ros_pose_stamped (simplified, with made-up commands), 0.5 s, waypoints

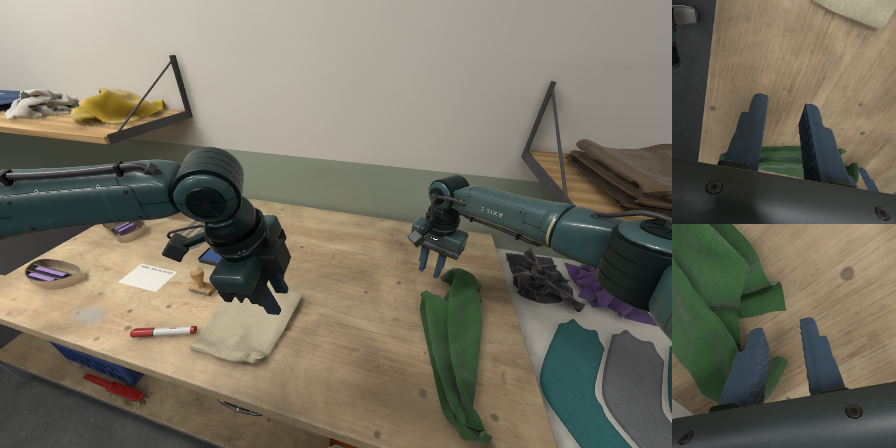R 605 -228 736, 0 -1 -100, 64 77 -1, 26. L 400 92 873, 14 -18 -97, 97 -18 17, 26. Base. Head 0 34. Camera 118 0 1202, 83 0 -56, 0 -100 0
right_pose: {position: {x: 0.6051, y: -0.2285, z: 0.7364}, orientation: {x: 0.338, y: 0.941, z: -0.006, w: 0.000}}
right_gripper: {position: 0.0258}
left_pose: {position: {x: 0.4004, y: 0.0915, z: 0.8734}, orientation: {x: 0.769, y: 0.630, z: -0.003, w: 0.112}}
left_gripper: {position: 0.0258}
base: {forward: 0.0000, left: 0.0000, turn_left: 0.000}
head: {pan: 0.000, tilt: 0.599}

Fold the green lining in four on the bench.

right_pose: {position: {x: 0.5975, y: -0.2351, z: 0.7002}, orientation: {x: 0.360, y: 0.933, z: -0.002, w: -0.001}}
right_gripper: {position: 0.0288}
